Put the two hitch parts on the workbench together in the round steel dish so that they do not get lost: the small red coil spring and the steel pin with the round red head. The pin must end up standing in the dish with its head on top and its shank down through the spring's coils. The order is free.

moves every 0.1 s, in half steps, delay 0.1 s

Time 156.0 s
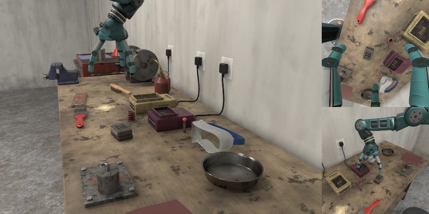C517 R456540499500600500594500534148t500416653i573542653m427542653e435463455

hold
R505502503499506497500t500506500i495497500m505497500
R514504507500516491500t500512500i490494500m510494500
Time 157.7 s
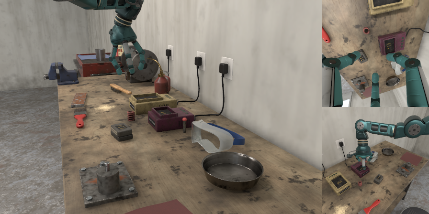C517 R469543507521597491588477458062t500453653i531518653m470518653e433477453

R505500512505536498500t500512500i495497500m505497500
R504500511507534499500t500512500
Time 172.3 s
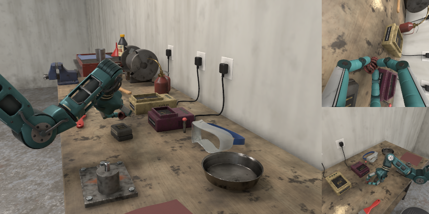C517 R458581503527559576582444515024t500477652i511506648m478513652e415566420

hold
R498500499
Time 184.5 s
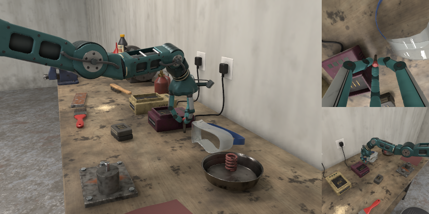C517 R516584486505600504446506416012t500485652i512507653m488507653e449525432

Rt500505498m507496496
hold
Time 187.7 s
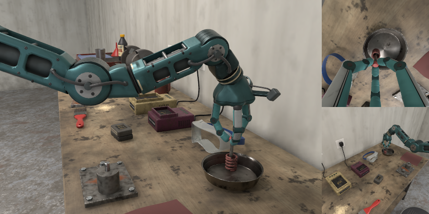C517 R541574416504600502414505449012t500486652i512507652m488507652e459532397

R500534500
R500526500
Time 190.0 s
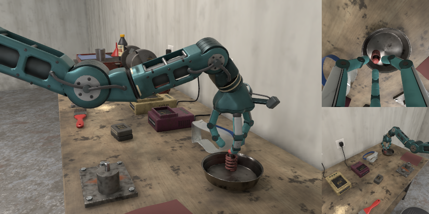C517 R541573416504600502414505449038t500472652i523514652m476514652e459531397

R500444500
R500454500
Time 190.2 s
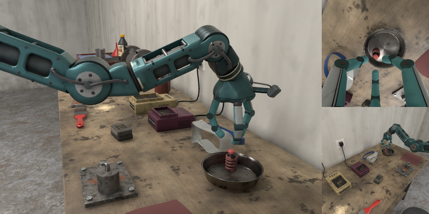C517 R541567416504600502414505449040t500472652i524514653m476514653e461529397

R500466500
R500480500
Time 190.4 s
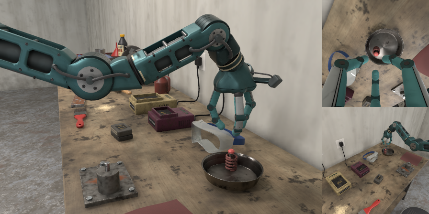C517 R541563416504600502414505449040t500472652i524514653m476514653e461527397

hold
hold
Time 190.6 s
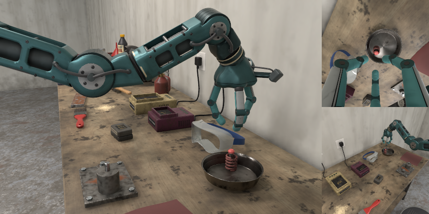C517 R541561416504600502414505449040t500472652i524514653m476514653e461527397

hold
hold
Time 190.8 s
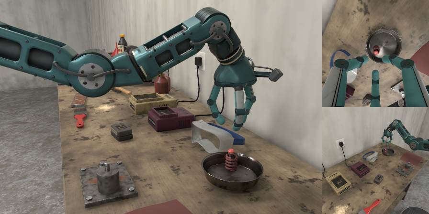C517 R541561416504600502414505449040t500472652i524514653m476514653e461527397

hold
hold
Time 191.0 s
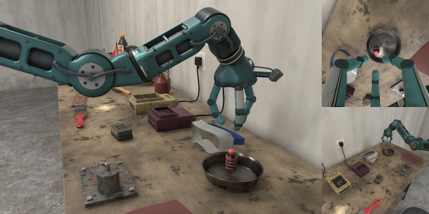C517 R541561416504600502414505449040t500472652i524514653m476514653e461527397

hold
hold
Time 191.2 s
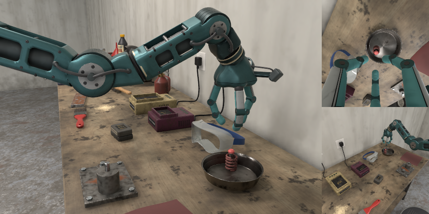C517 R541561416504600502414505449040t500472652i524514653m476514653e461527397

hold
hold
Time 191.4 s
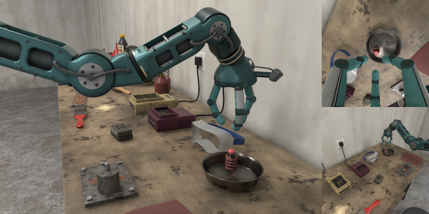C517 R541561416504600502414505449040t500472652i524514653m476514653e461527397

done
